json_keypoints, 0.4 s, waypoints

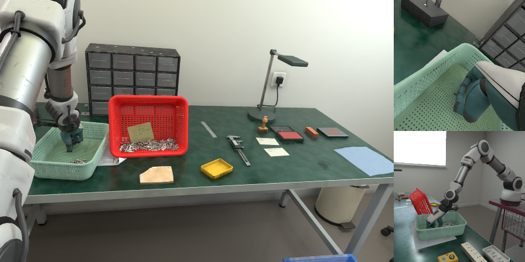R 966 -76 763, 0 0 -100, 100 0 0, 0, tips 18 39 106, 19 53 108, 6 43 71, -10 40 63. Camera 53 -286 1319, 86 -23 -45, -21 -97 11
{"arm": {"points": [966.7, -75.2, 883.5, 956.4, -75.5, 763.5, 976.4, -75.5, 763.4], "thumb": [17.6, 39.3, 105.9], "index": [19.0, 52.6, 107.7], "middle": [6.2, 43.4, 71.1], "ring": [-10.2, 40.3, 62.6]}}

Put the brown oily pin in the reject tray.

{"arm": {"points": [967.1, -74.7, 908.1, 956.5, -75.1, 788.1, 977.1, -75.1, 788.1], "thumb": [17.8, 41.8, 104.7], "index": [20.0, 48.6, 105.8], "middle": [6.3, 43.5, 67.0], "ring": [-10.2, 40.8, 58.6]}}
